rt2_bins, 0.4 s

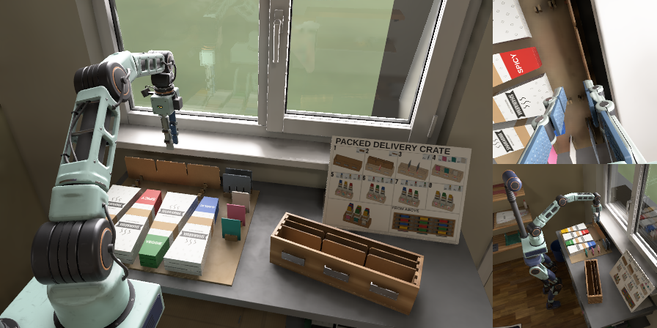R 684 105 217, 1 0 -100, 100 -2 1, 30. Base. Camera -342 -384 846, 82 18 -55, 21 -98 -1

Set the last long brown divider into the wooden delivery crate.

0 140 147 100 127 127 130 200 128 128 128
